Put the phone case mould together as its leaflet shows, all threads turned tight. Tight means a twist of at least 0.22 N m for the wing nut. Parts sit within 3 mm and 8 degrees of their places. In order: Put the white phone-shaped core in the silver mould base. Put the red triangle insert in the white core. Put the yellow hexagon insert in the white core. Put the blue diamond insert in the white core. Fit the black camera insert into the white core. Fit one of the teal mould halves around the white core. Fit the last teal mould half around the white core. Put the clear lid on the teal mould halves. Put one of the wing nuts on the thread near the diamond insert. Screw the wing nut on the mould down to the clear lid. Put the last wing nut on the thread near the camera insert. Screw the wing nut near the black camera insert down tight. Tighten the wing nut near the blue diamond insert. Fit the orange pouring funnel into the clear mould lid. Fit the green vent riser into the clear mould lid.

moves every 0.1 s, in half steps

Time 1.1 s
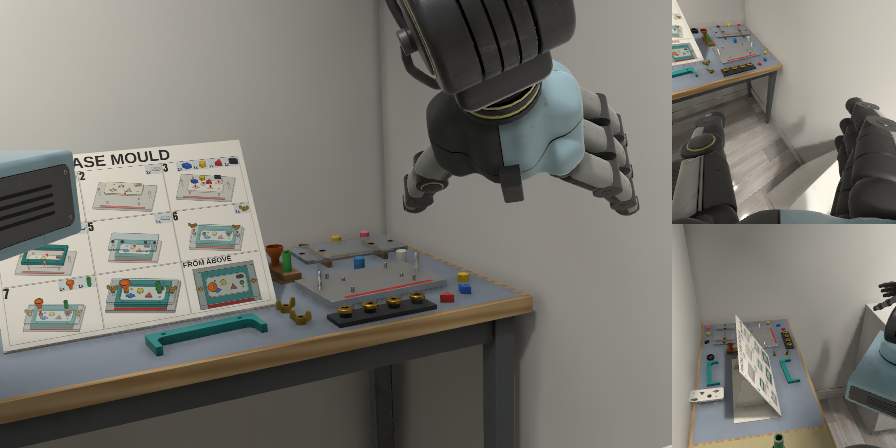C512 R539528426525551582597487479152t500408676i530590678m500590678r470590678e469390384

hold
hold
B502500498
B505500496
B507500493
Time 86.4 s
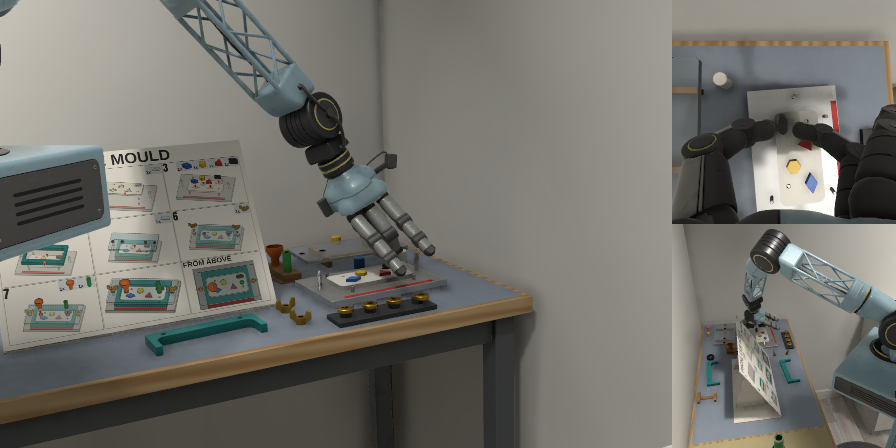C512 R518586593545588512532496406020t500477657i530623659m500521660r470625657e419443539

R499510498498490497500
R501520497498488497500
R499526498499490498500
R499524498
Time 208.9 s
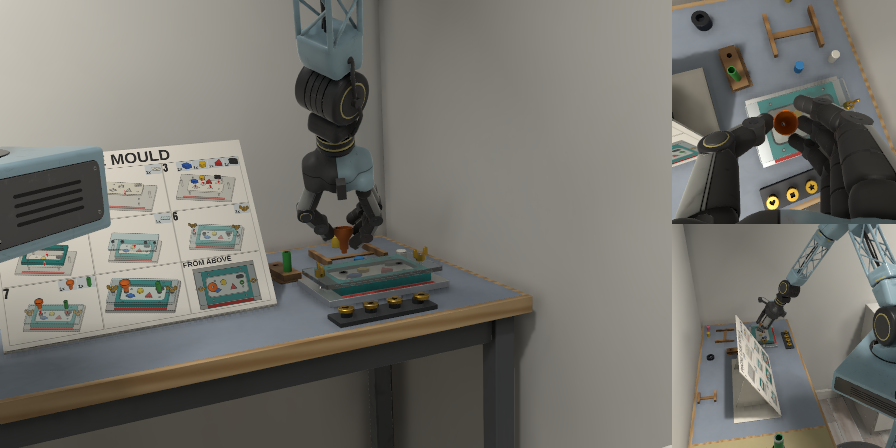C512 R497570574503584554600495502028t500475676i530520678m500527679r470518677e490415474

R488526434510534501500
R492522458506522501500m500490497
R494518480503510501500t500506498
R497512492t500505499m500491498r500501501
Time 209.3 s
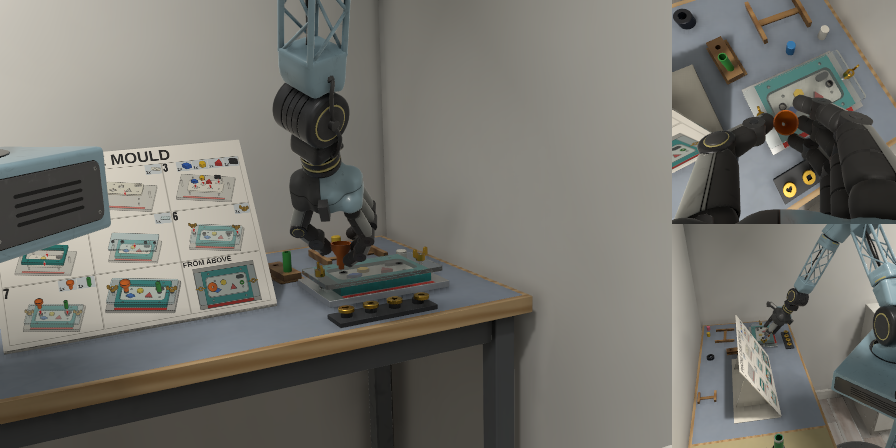C512 R496574567510582556599496488028t500475676i530520677m500527679r470517677e492415472

Rt500504499i500501500
Rr500501500
Rt500504499m500492498r500501500
Rt500503499i500501500
Ri500501500m500493498r500501500
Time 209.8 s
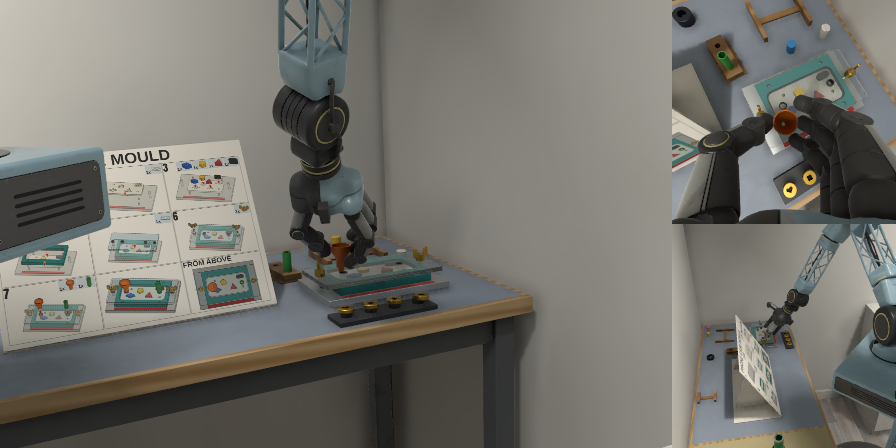C512 R496574566510582556599496489029t500474676i530521677m500527679r470518677e492416472

hold
Rt500505499m500491498
Rt500506498i500499500r500499500
Rt500507498
hold
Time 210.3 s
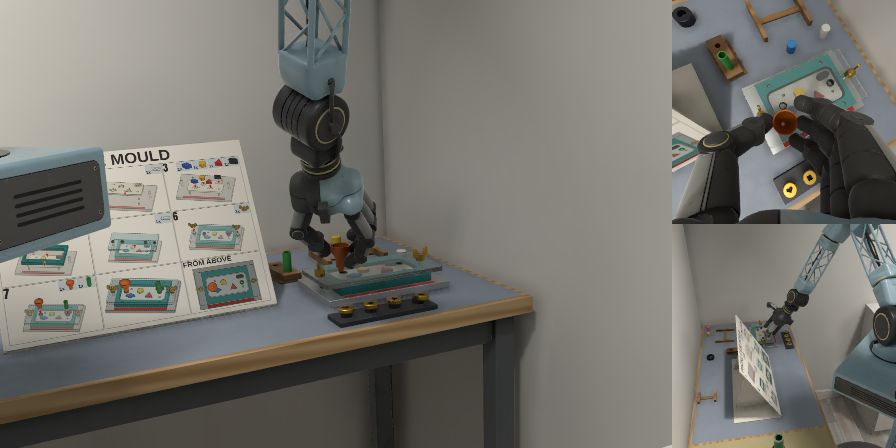C512 R496574566510582556599496489029t500474676i530521677m500526679r470519677e492416472

R501500502t500506498
R500500507
R501500516t500505499i500501500m500492498r500501500
R501500528t500504499
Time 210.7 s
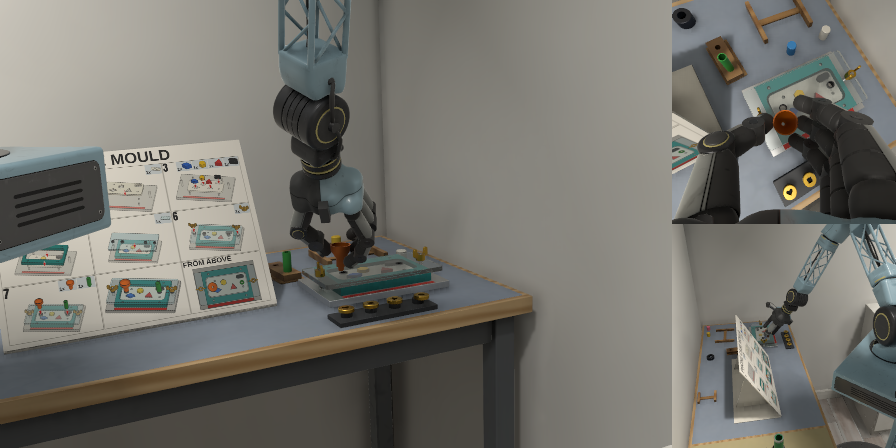C512 R496574567510582556599496489028t500474676i530520677m500526679r470518677e492416473

R505502537
R504506536m500493498
R501512528
R500516514m500492497
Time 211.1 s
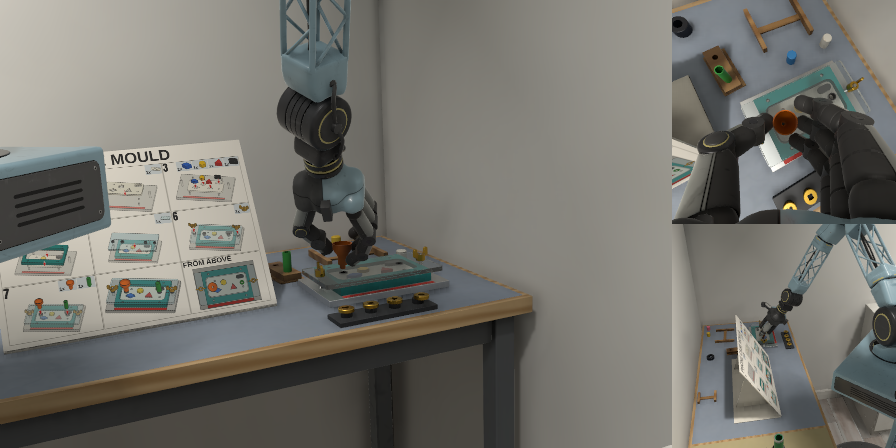C512 R497576575510582556599496489029t500474677i530521677m500526679r470519677e491418478

R500516504t500505498m500491497
R500512500
R502508499t500506498i500499500r500499500
R500504500t500508498m500491498
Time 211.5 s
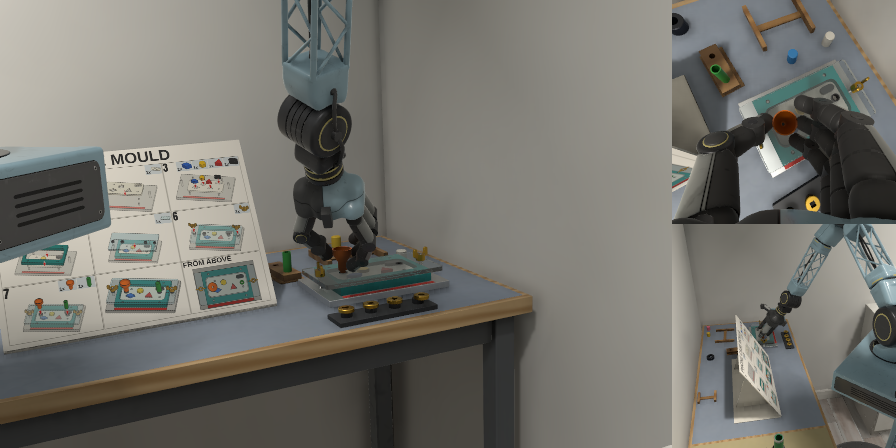C512 R497578575510582556599496489028t500474676i530521677m500526679r470519677e492420480

Rt500509497i500498499m500490497r500498499
hold
Rt500508498m500491498
Rt500507498m500489497
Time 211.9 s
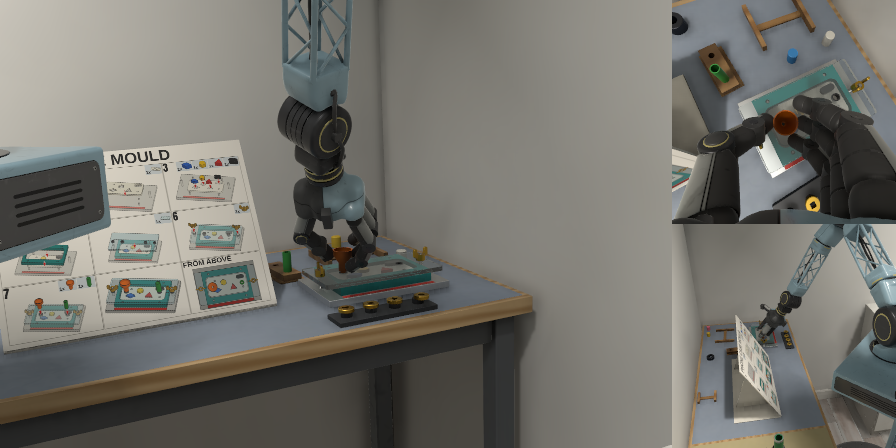C512 R497579575510582556599496489028t500475676i530520677m500526679r470517677e492421480

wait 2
Rt500504499m500494498
Rt500501500m500500501
Rt500499500i500501500m500501500r500501500
hold
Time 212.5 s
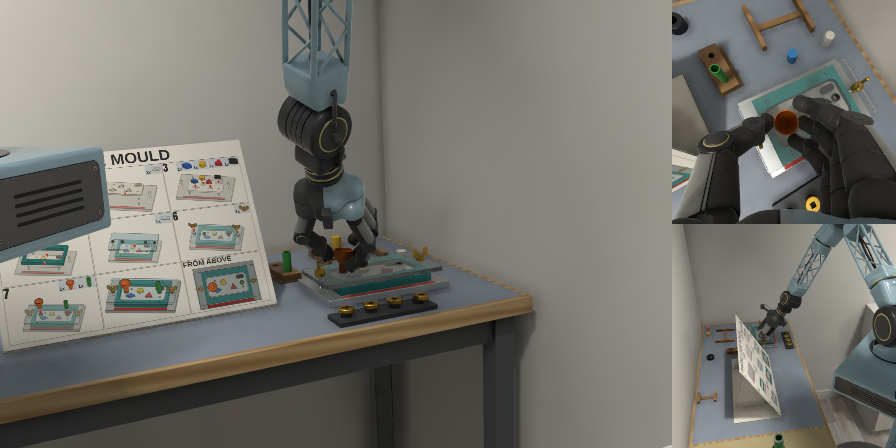C512 R497579575510582556599496489031t500474676i530520677m500528680r470517676e492421480

Rt500499500i500502500m500500499r500502500
Rt500498500i500502500m500501500r500502500
Rt500494499i500506500m500505499r500506500
Rt500492499i500510501m500507499r500512501
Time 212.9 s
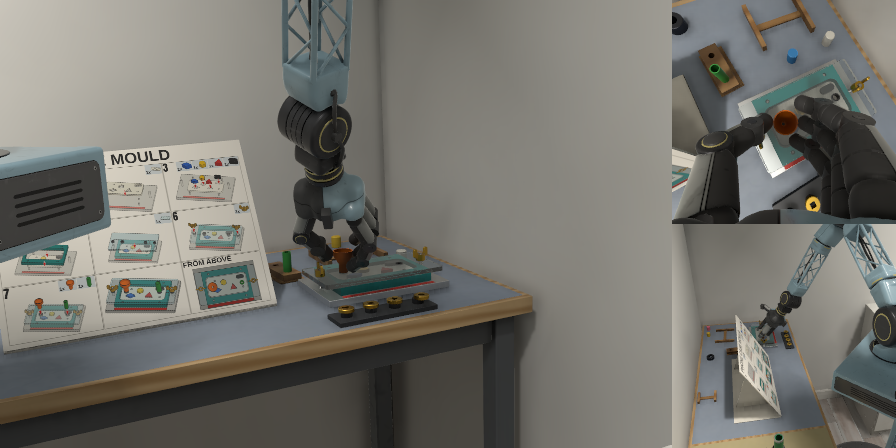C512 R497579575510582556599496489035t500472676i530522677m500530679r470520677e492421480

Rm500504499r500511501
Ri500506501m500500499r500508501
Rt500499500m500498500
hold
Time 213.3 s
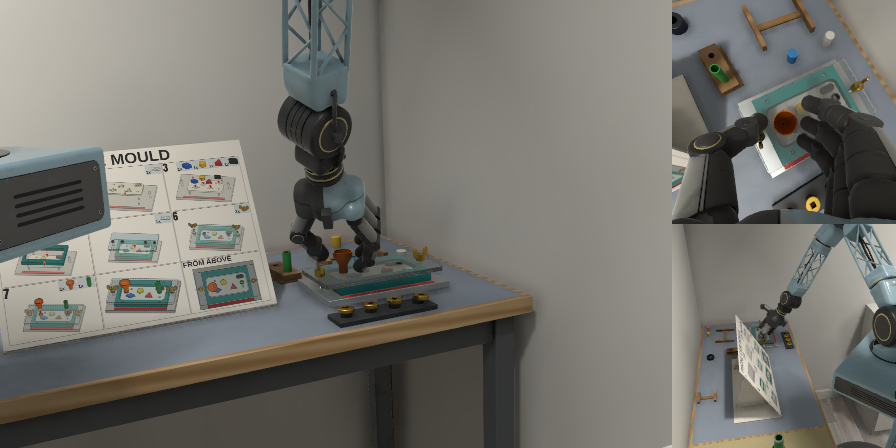C512 R497579575510582556599496489043t500466676i530531678m500532678r470531678e492421480

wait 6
R500496500
R500490500
R500480500
R497470499
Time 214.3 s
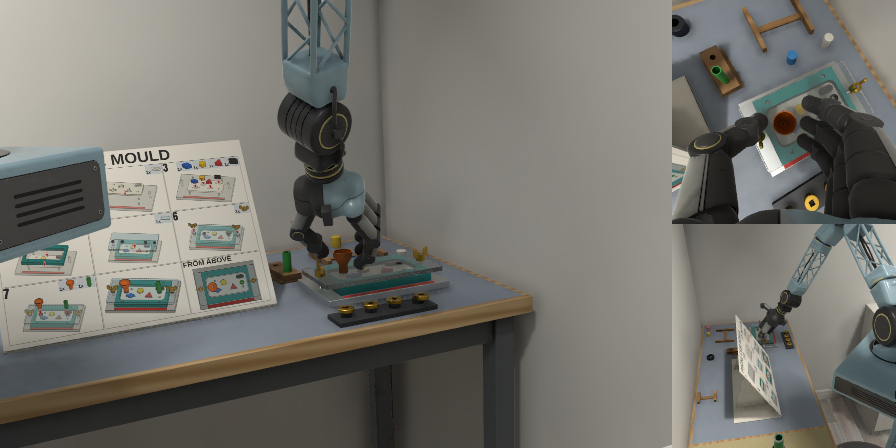C512 R497577575510582556599496489043t500466676i530531678m500532678r470531678e491419479

R495464503497494499500
R489462509494486499500t500501500i500499500m500498500r500499500
R484470520492472498500t500504500i500496500m500495500r500496500
R477480527489460498500m500495500
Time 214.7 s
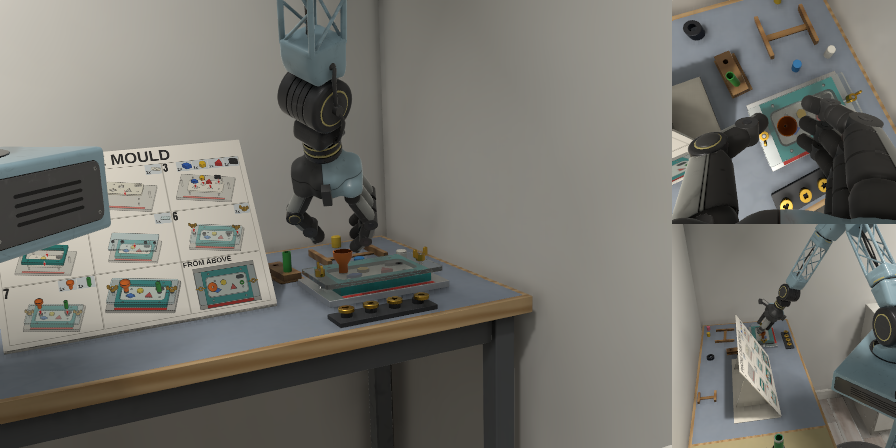C512 R495570576507583555600495495042t500466676i530531678m500531678r470531678e487414477

R471490533486450497500t500504500i500496500r500496500
R466496536484446498500t500506499m500497499
R467500538488442500500t500500501i500500501m500499500r500500501
R467500538492442503500t500502500i500499500m500498500r500499500
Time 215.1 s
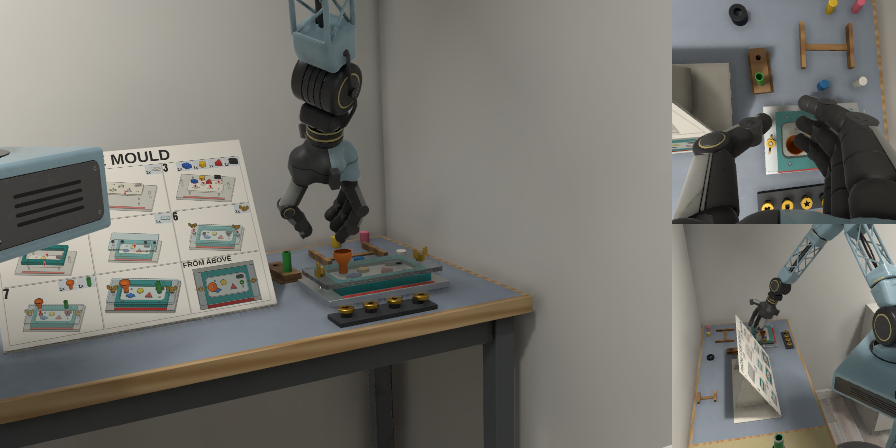C512 R488569584489589545593494535031t500472675i530527678m500526678r470527678e490417479

R468502535495440503500t500500501i500499500m500500501r500500501e557566492
R464500537498440504500i500499500r500499500e556574498
R467500538500442507500m500501500e555582500
R467500538504442509500e548586507
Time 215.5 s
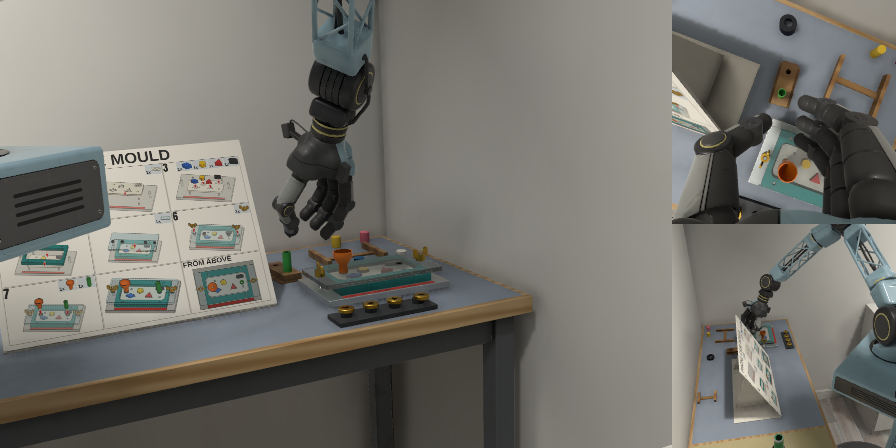C512 R481569591470589534571497570031t500472676i530526678m500526679r470526678e500431479

R467504538508444512500
R468508535509446511500
R473516529509456511500
R476522522508466509500
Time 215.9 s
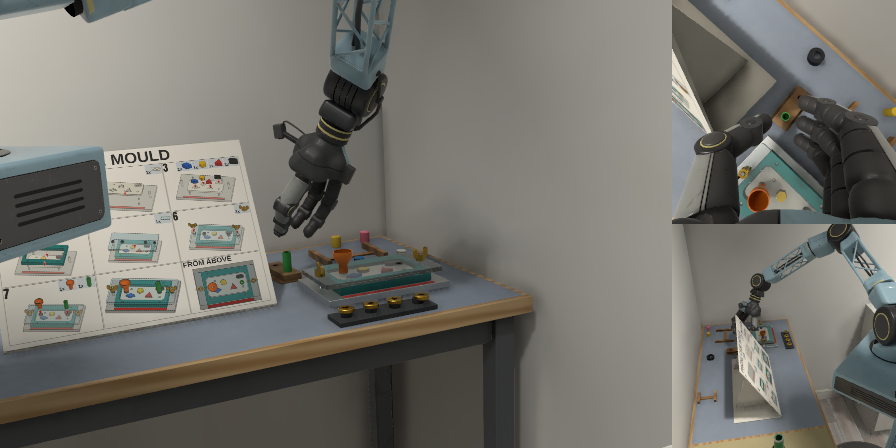C512 R474570597453585524541497591032t500472676i530526678m500527678r470526678e507449483

R485524514504480507500
R493520507502490503500
hold
hold
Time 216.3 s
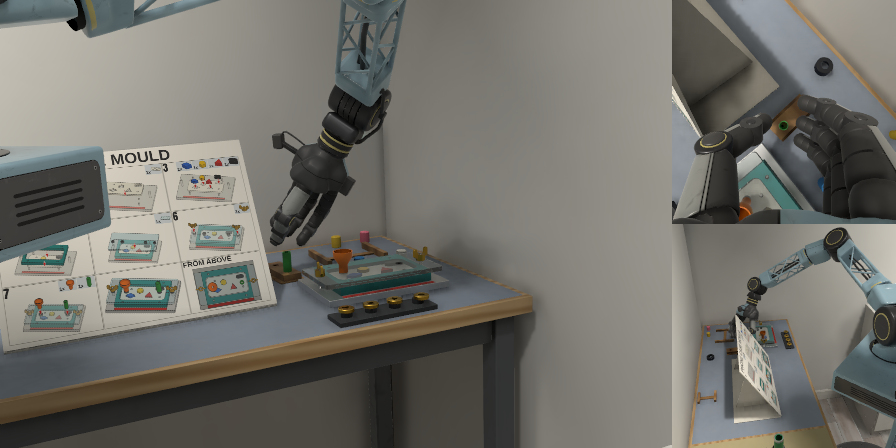C512 R472574599448583521532496595032t500472676i530526678m500527678r470526678e508456485

hold
R500500500
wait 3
R500508500
R502516499
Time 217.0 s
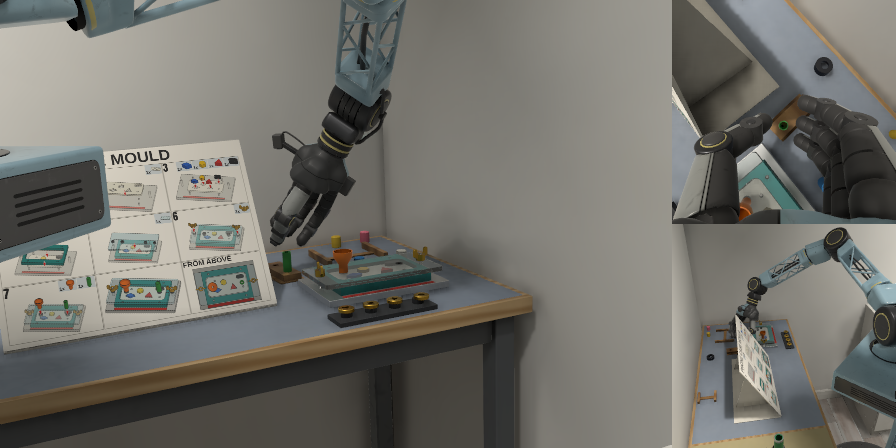C512 R472574599448583521532496594032t500472676i530526678m500527678r470526678e508457485

R502530499
R504538500
R502540499
R502536499
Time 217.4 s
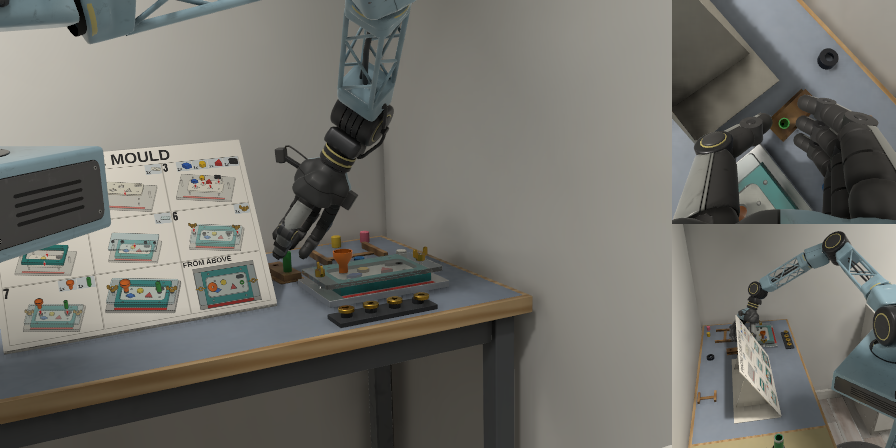C512 R473581599448583521533496594032t500472676i530526678m500527678r470526678e509461486

R499526498
R500514500
R500504500
hold
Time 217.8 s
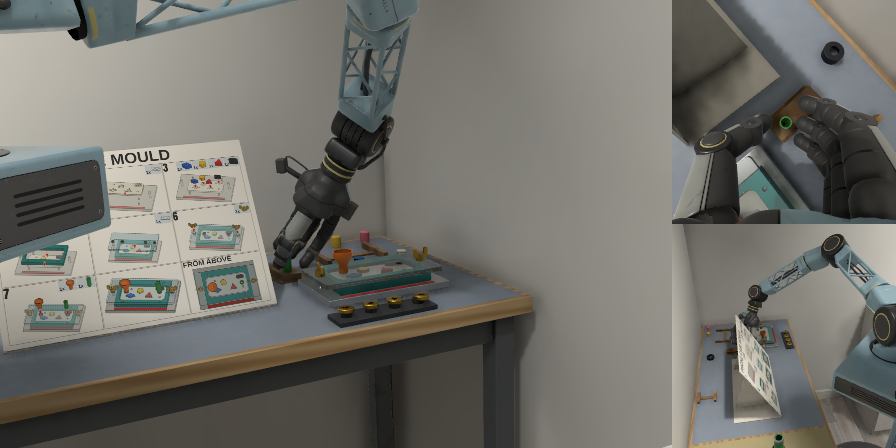C512 R473585599448583521533496594032t500472676i530526678m500527678r470526678e509464487

R500500500
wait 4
Rt500504500i500496500m500496500r500496500
Rt500508500i500493500m500493500r500493500
Rt500511500i500490500m500490500r500490500
Rt500506500i500495500m500493500r500494500
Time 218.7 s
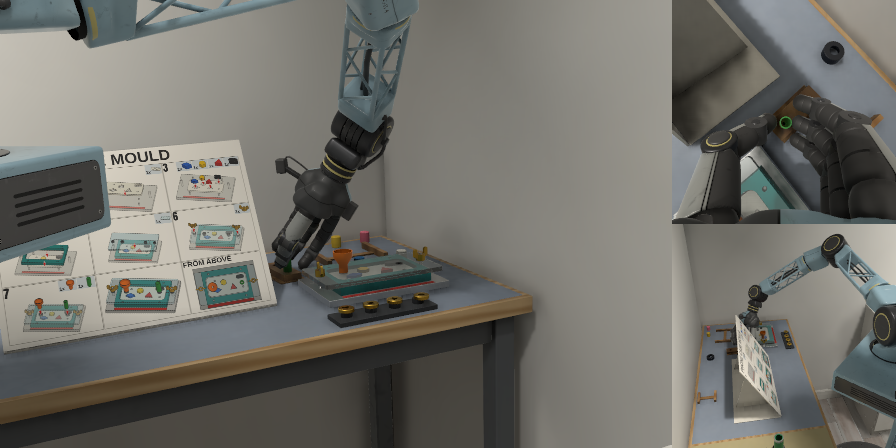C512 R473585599448583521533496594016t500479676i530519678m500519678r470519678e509463487

Rt500506500i500495500m500494500r500494500
Rt500502499i500499499m500499499r500499499
Rt500504498i500498499m500498499r500498499
Rt500507497i500497499m500496498r500498499
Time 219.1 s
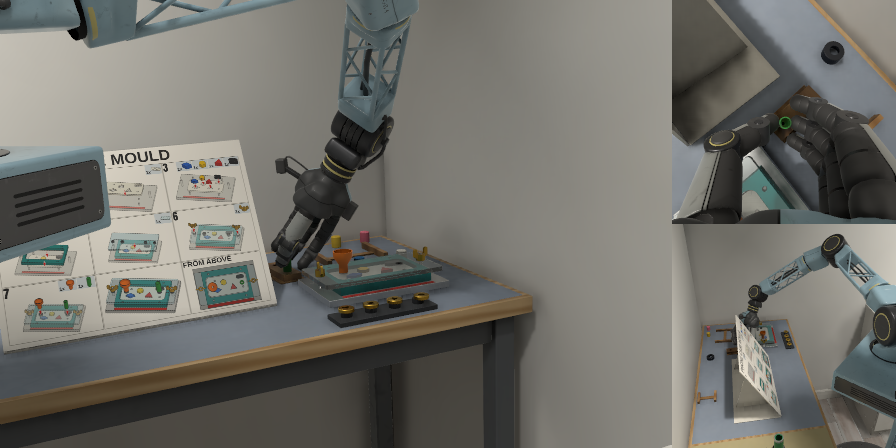C512 R473585599448583521533496594013t500482676i530516677m500518678r470516678e509463487

Rt500507497r500497499
Rm500495498
R500498500t500505498m500494498
R500494500i500499500m500493498
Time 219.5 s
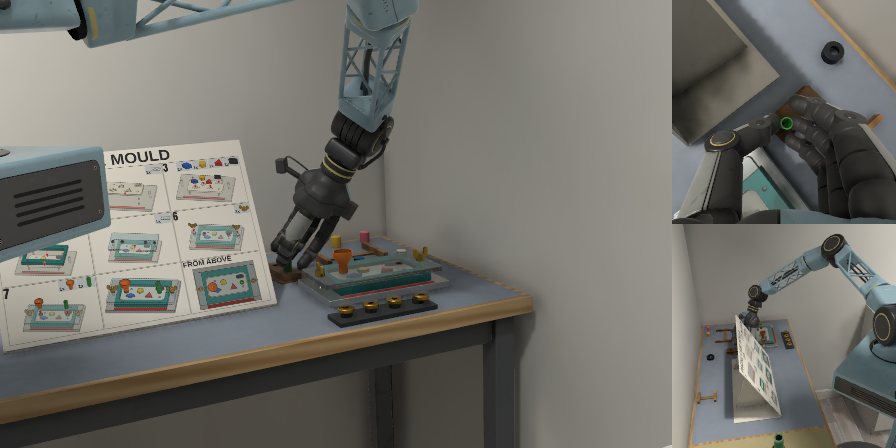C512 R473585599448583521533496594011t500484675i530514677m500519678r470513677e509463487

R500488500
R500482500e502492492
R500474500e502488492
R502470499500502500500
